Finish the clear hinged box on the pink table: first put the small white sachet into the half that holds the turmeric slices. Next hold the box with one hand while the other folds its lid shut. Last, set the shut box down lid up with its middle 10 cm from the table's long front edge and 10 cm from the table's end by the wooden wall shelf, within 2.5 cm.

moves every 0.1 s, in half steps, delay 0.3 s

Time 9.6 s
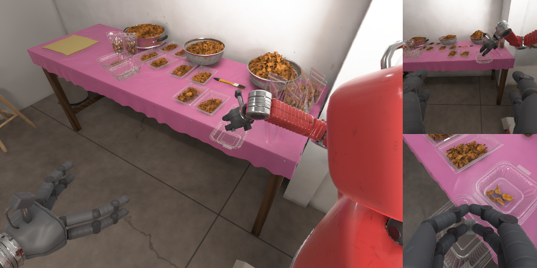C543 R529649426478580556592499538000t518493646i518506646m482511647r482489648e614641400 L444602318544527585587511451126t518574647i518426647m482426647r482574647e451637214

R511498518493466493500
R509498520493466493500
R509498520494466495500
R509498520494464495500
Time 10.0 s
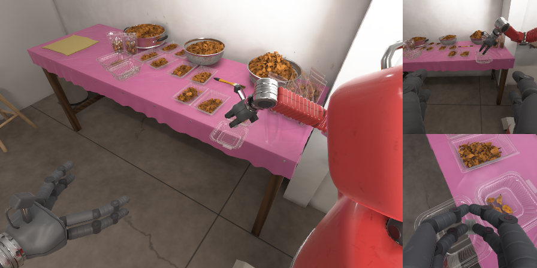C543 R531649430470584544579496561000t518493646i518506646m482511647r482489648e623634401 L444602318544527585587511451126t518574647i518426647m482426647r482574647e451637214

R511498518494464492500
R509498517494466492500
R508498518494466495500
R508498518494466495500
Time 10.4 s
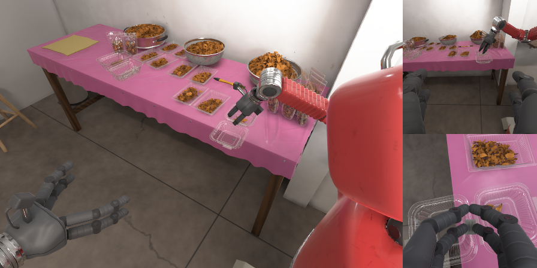C543 R533649434464588531559496581000t518493646i518506646m482511647r482489648e627630401 L444602318544527585587511451126t518574647i518426647m482426647r482574647e451637214

R509500517496466493500
R509498517497466494500
R509498517496464496500
R509498514496464496500
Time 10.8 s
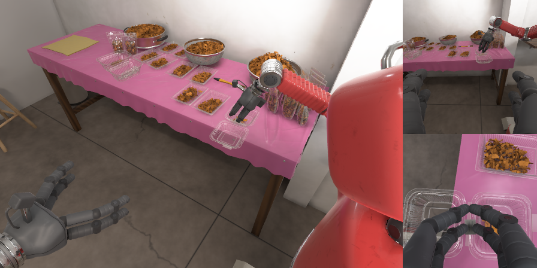C543 R534649437462591517536497593000t518493646i518506646m482511647r482489648e628627403 L444602318544527585587511451126t518574647i518426647m482426647r482574647e451637214

R509498514497464497500
R509498514497464497500
R510498512497464500500
R509498511497464500500
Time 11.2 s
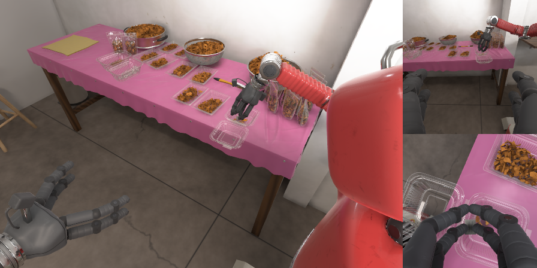C543 R536650441462592504509499600000t518493646i518506646m482511647r482489648e628623405 L444602318544527585587511451126t518574647i518426647m482426647r482574647e451637214

R507498510499464499500
R509498511500464500500
R509498511499464501500
R509498508497464503500
